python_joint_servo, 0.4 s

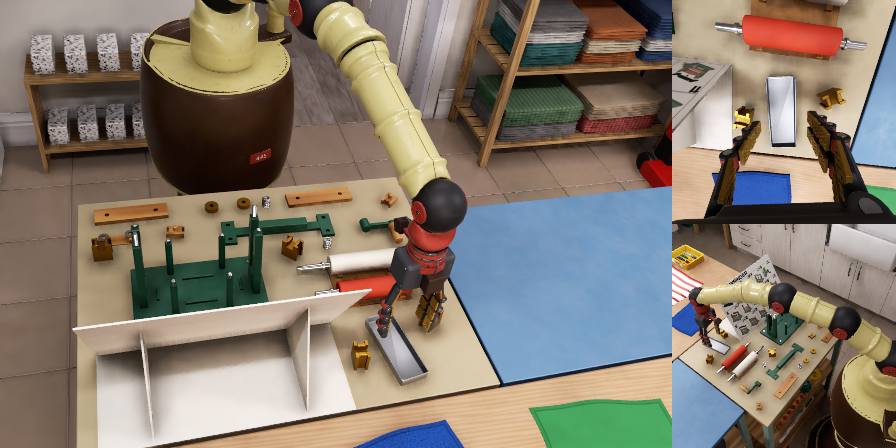R joints 9 62 9 43 0 66 5, 844 -125 85, -1 0 -100, 24 97 -1, 73. Torso joints 287. Base. Camera 1307 -782 1017, -53 51 -68, 62 78 11
arm.servo_j([0.153, 1.078, 0.155, 0.755, -0.005, 1.155, 0.095])
arm.gripper.move(0.073)
torso.move(0.287)
base.move(0.000, 0.000, 0.000)

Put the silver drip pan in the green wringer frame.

arm.servo_j([0.156, 1.091, 0.160, 0.750, -0.002, 1.136, 0.090])
